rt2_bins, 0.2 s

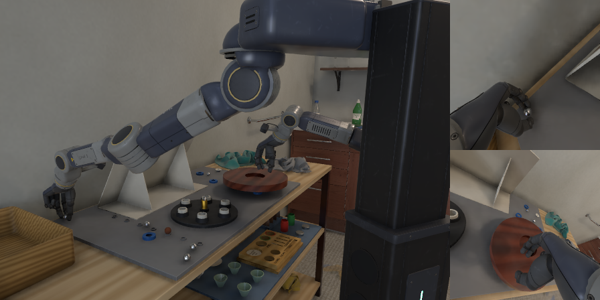R 557 -106 134, 1 1 -100, 98 17 1, 37, tips 15 21 124, 24 73 125, 6 73 125, -10 40 66, -21 39 59. L 609 598 30, 0 0 -100, -91 -42 0, 22, tips 15 -28 124, 24 -65 125, 6 -66 125, -10 -40 66, -21 -39 59. Base. Camera -508 521 455, 90 -39 -20, -39 -92 1

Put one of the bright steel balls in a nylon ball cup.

0 128 128 128 128 128 128 157 128 128 128 128 128 128 128 128 128 128 128 128 128 128 128 128 128 127 128 128 128 210 128 125 128 128 134 128 128 134 128 128 128 128 128 128 128 128 128 128
